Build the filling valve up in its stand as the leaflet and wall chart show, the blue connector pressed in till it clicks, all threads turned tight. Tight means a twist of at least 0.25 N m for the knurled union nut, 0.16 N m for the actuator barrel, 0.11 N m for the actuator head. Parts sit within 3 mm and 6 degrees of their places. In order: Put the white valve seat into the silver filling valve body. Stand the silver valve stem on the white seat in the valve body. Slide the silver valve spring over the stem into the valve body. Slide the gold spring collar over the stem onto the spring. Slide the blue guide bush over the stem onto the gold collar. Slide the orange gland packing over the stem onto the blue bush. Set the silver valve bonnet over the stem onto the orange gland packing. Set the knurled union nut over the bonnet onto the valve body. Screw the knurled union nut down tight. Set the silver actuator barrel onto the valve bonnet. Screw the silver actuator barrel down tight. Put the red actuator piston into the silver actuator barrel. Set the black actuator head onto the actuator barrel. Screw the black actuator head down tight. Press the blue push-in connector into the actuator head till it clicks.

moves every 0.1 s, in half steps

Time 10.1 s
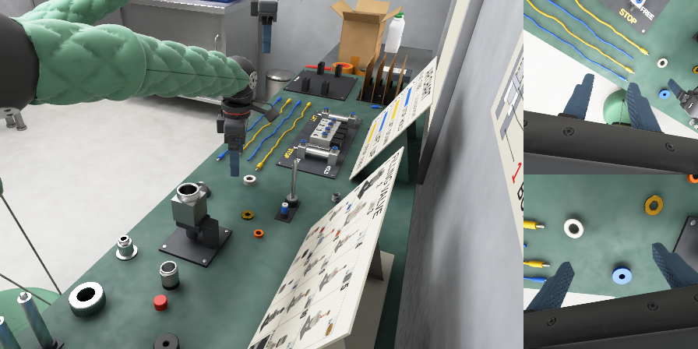C534 R488625449500600500497500400100e425531346 L505572513500600500496500400042e397537576

R536570568
R531572561500500498460e536572584
R522562543500500498460e527560567
R511544525502500498462e520548545
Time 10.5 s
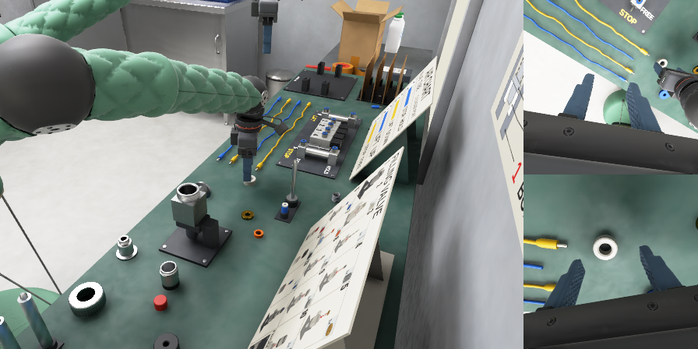C534 R495641463500600499496499400061e431542360 L506573513500600500496500400042e397537576

R504520506
R498506500
R498496498500500500500
hold
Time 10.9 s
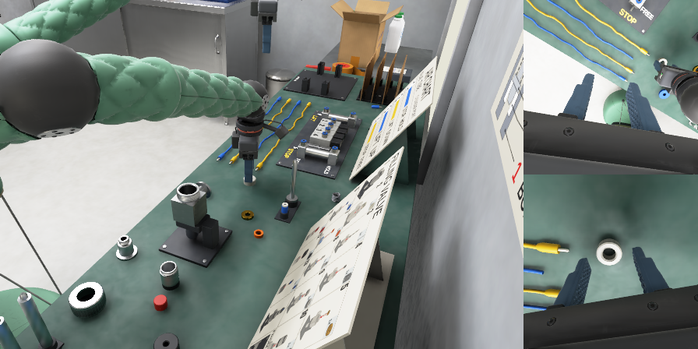C534 R496643464500600500496500400054e432544362 L505572513500600500496500400042e397536576

hold
hold
hold
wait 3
L496494496
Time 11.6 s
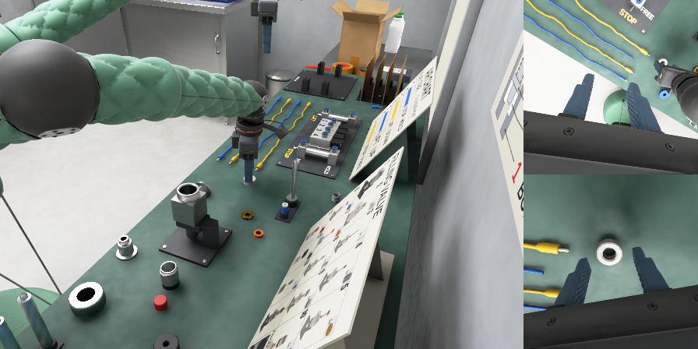C534 R496643464500600500496500400054e432544362 L505573513500600500496500400042e397536576

L496492496
hold
L496496496
hold
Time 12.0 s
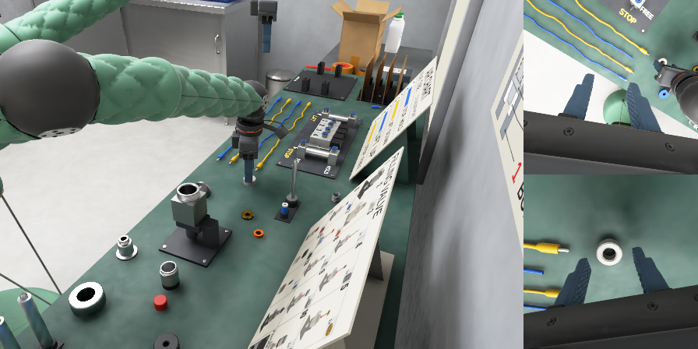C534 R496643464500600500496500400054e432544362 L505572513500600500496500400042e397536576

hold
R500502498
R500512500
R500518500 L498496498
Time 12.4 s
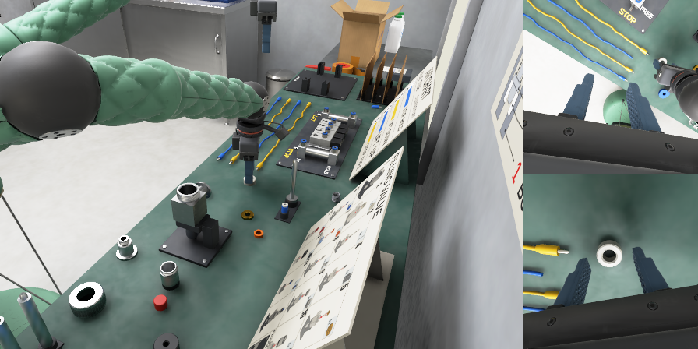C534 R496644464500600500497500400054e432545362 L505572513500600500496500400042e397536576

R500518500
R498512500
hold
R498498498
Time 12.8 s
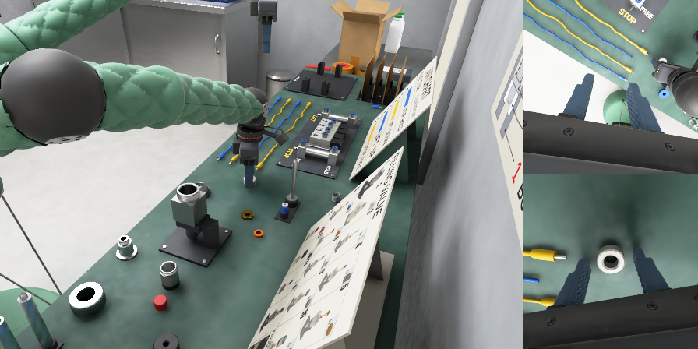C534 R496648464500600500497500400054e433547363 L505572513500600500496500400042e397536576

R498496498500500500460
R498498498500500500460
R498496498500500500460
R498496498500500498460
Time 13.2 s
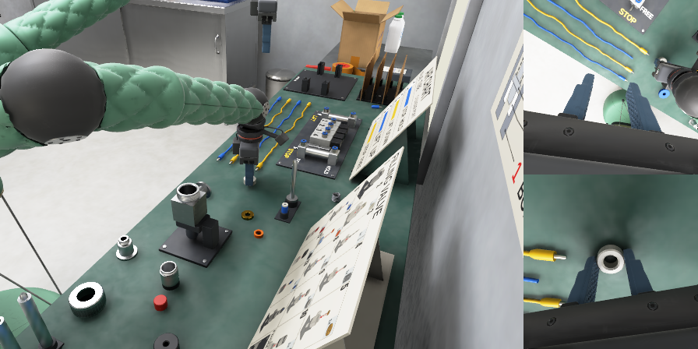C534 R496648464500600500497500400033e433547363 L505572513500600500496500400042e397536576

hold
hold
R498494496
R498478494
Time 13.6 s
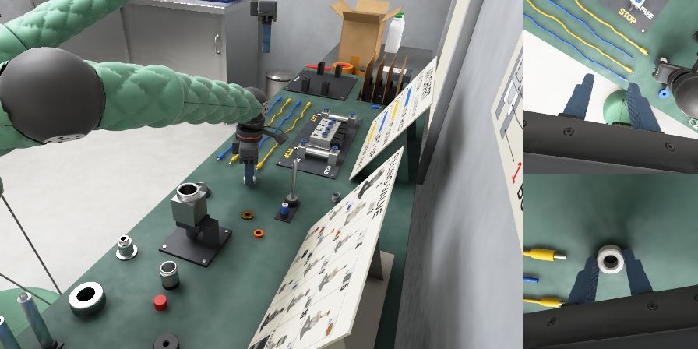C534 R496647464501600500497500400033e433546363 L505572513500600500496500400042e397536576

R493460488
R483446473
R474438453e488472463
R467432438e481464447
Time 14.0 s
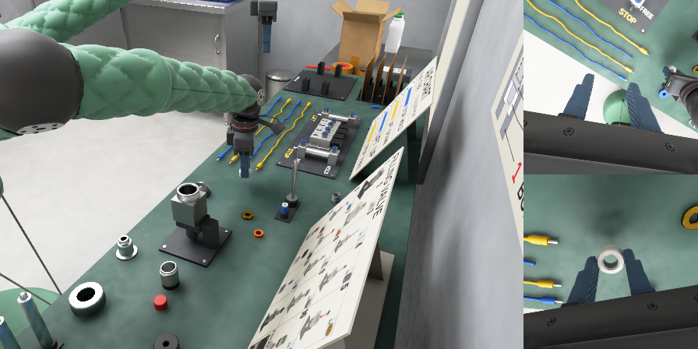C534 R492636457501600500497500400033e430539356 L505572513500600500496500400042e397536576

R462430432500500502500e479464441
R460432430e477468437
R460432428e475470435
R460432426e471470433
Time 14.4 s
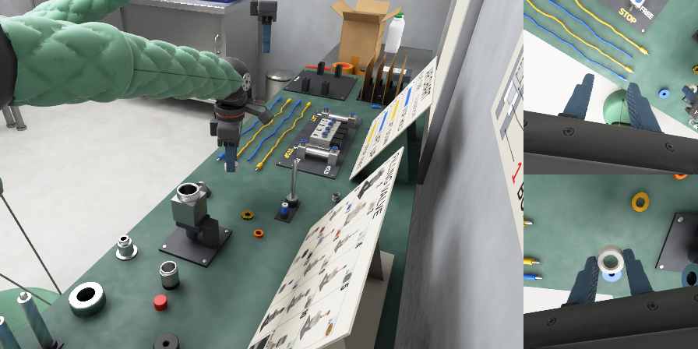C534 R484622442501600500497500400033e423528340 L505572513500600500496500400042e397536576

R460434426e469474436
R458438424e466478432
R456444424e465480434
R456448420e462482432
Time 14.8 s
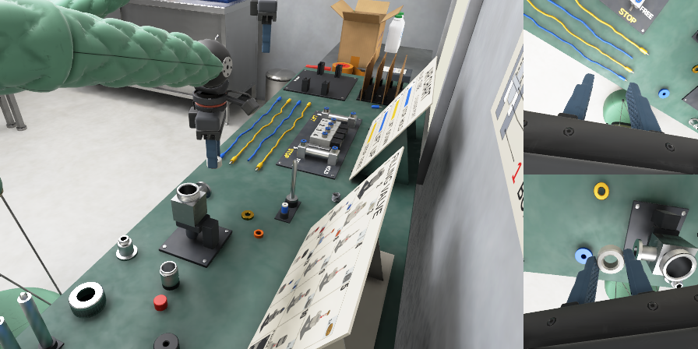C534 R476610426501600500497500400033e413520323 L505572513500600500496500400042e397536576

R454458414e460488428
R454474414e464498428
R458492422e471508435
R469510441e484514455
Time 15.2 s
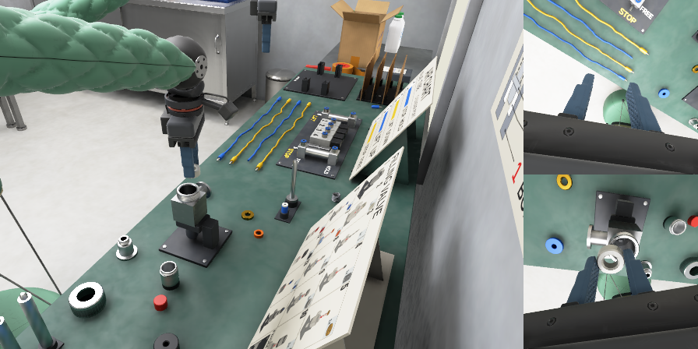C534 R467606411501600500497500400033e403517306 L505572513500600500496500400042e397536576

R480516465
R491510484
hold
hold
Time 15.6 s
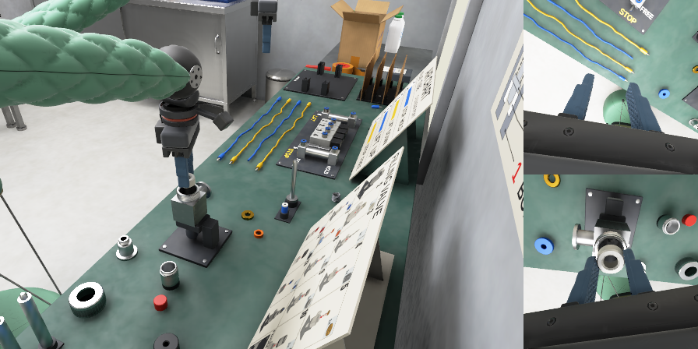C534 R465609407500600500497500400033e401518302 L505572513500600500496500400042e397537576

hold
R498504496
R500512498
R500516498
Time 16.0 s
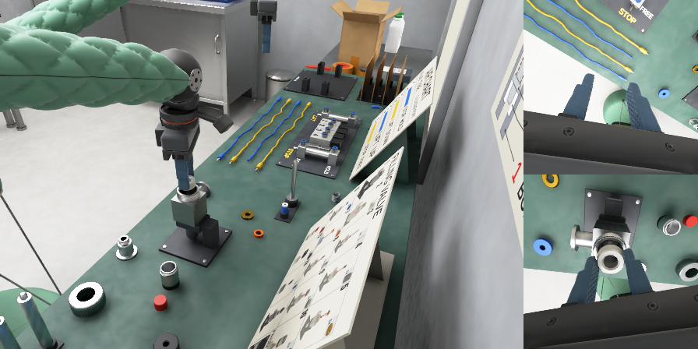C534 R466610406500600500497500400033e402519302 L505572513500600500496500400042e397537576

R498514498
R498512498
R498510498
R498506498
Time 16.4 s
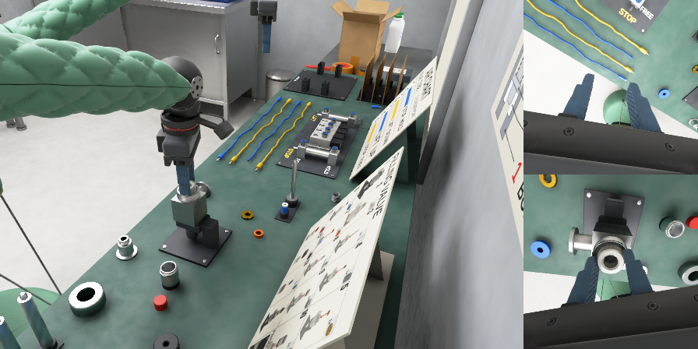C534 R466613407500600500497500400033e403521302 L505572513500600500496500400042e397537576

hold
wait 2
R498498498500500500514
hold
hold
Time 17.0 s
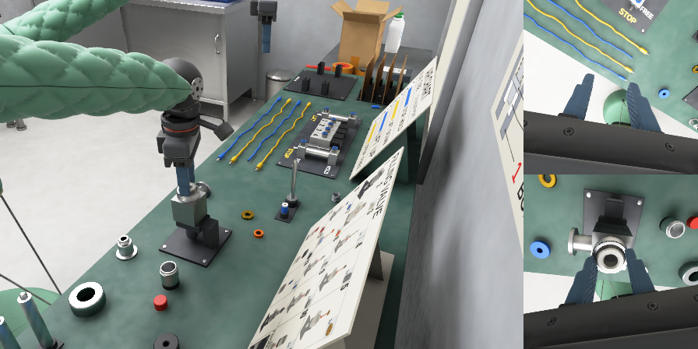C534 R466614406500600500497500400046e403521302 L505572513500600500496500400042e397537576

hold
R502490500
R508480504
R525474515e517500529
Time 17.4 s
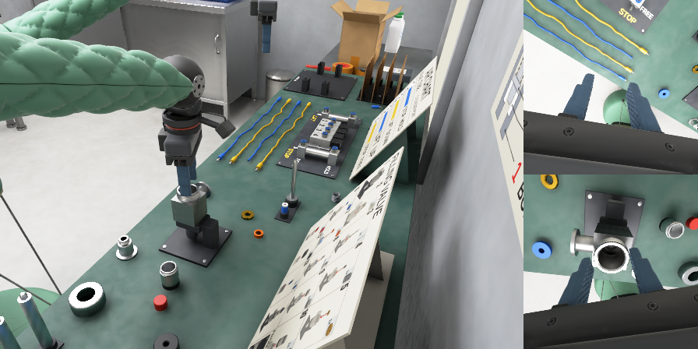C534 R467612407500600500497500400047e403521303 L505572513500600500496500400042e397537576

R545478528e532506548
R566484541500500500489e545516564
R580490546e554524571
R587490550e556528579
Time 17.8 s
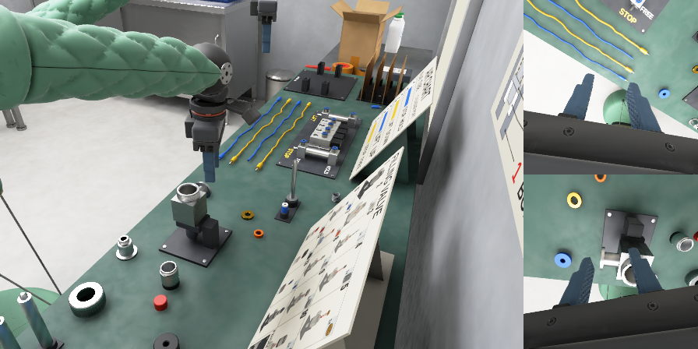C534 R477609414500600500497500400045e410521314 L505572513500600500496500400042e397537576

R585492550e554532581
R585494548e552538583
R585496548e550540586
R585496550e551544592
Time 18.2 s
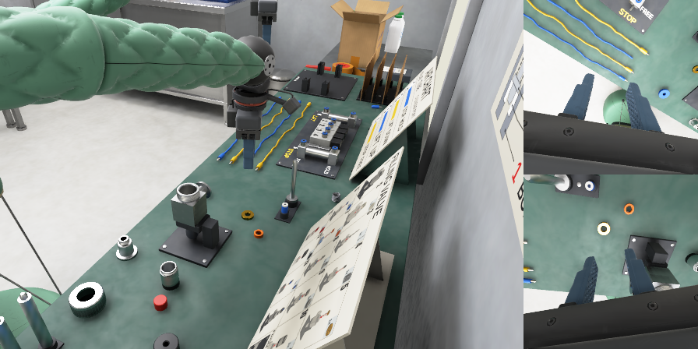C534 R499608425499600500496500400036e419526330 L505572513500600500496500400042e397537576

R587498552e551550598
R585502550e547554598
R578510544e543558596
R564516535e536558584
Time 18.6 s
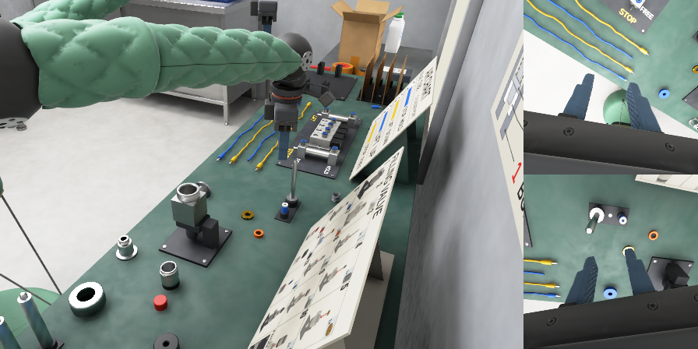C534 R517609437499600500497500400036e427534348 L505572513500600500496500400042e397536576

R543520522
R523516511
R506508502
hold
